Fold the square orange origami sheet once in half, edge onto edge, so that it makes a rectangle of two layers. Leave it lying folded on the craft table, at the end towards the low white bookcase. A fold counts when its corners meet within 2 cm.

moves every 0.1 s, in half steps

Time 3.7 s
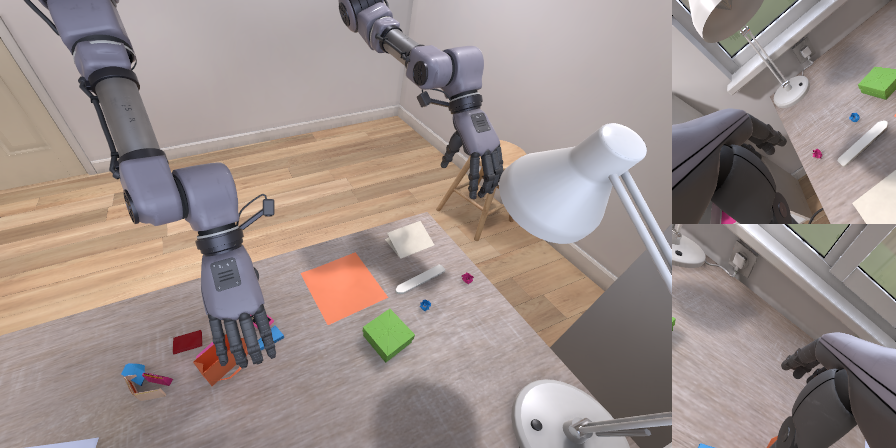C544 R469620317500600500536500407096t515488623i526605624m505606625r484606622l460602603e418513379 L570607396500600500464500593096t515512623i526395624m505394625r484394622l460398603e518542484

hold
Lt507496501i500497499m500499500
Lt537474501i501491496m500491499r500496499
Lt557443487i503475486m500478495r499486495l499495497
Lt548419466i504468477m500462483r497472485l498490493
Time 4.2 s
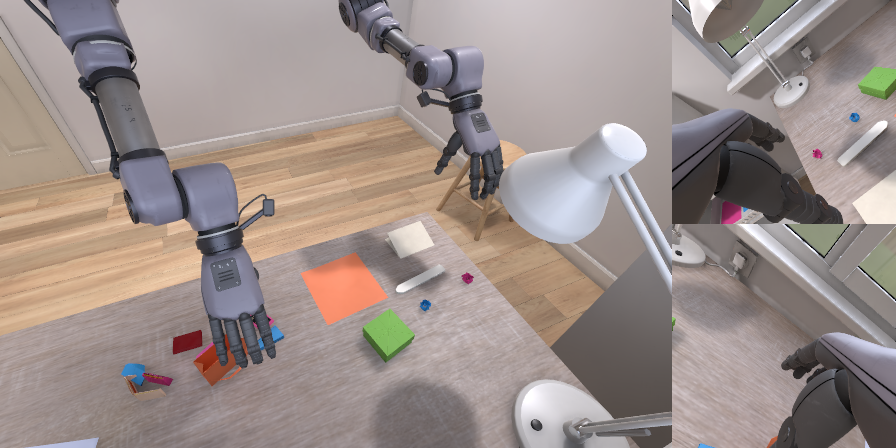C544 R469620317500600500536500407096t515488623i526605624m505606625r484606622l460602603e418513379 L570607396500600500464500593088t554486623i527384620m505383624r483388620l460397602e518542484

Lt508414454i503471476m500466480r497470480l496484486
Lt484442465i502486486m500479484l496484484
Lt481472484m500492492r499490491
Lt491492496i500499498m500497497r500496495l499495494
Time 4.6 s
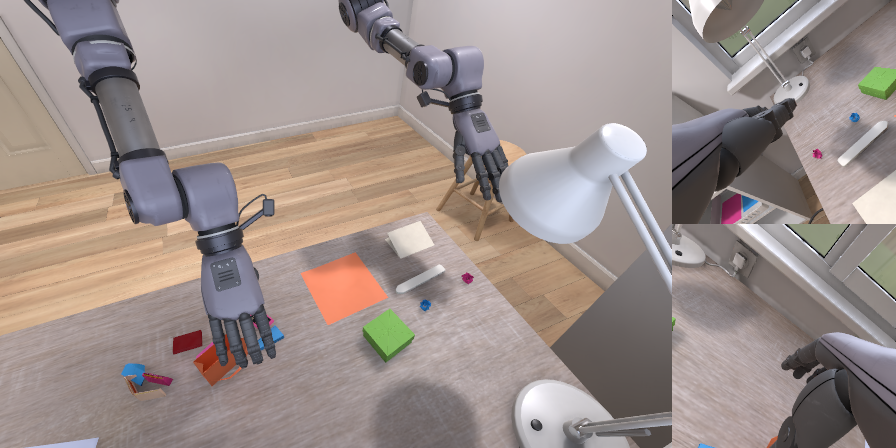C544 R469620317500600500536500407096t515488623i526605624m505606625r484606622l460602603e418513379 L570606396500600500464500593033t563401576i530358599m505348603r480357600l456380588e518542484

Lt492495498
Rm500498500 Li500499499
Rm500481499r501490501l500498501
Rm500456485r504458494l505476507
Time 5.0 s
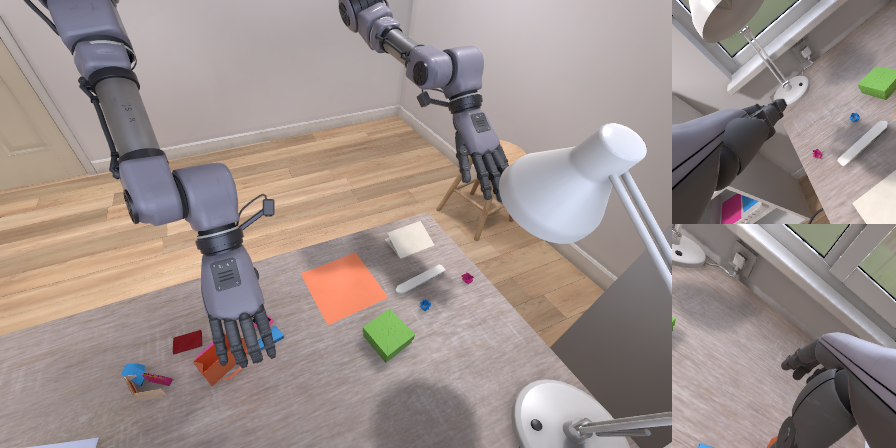C544 R469620317500600500536500407096t515488623i526605624m505604625r484606622l460602603e418513379 L570606396500600500464500593030t556396574i530357597m505347602r480356597l456381589e518542484

Rm500446462r505437467l511447495
Ri500499500m500461457r503451447l512441467
Rm500484471r501480455l507464454
Rm500496488l501491467
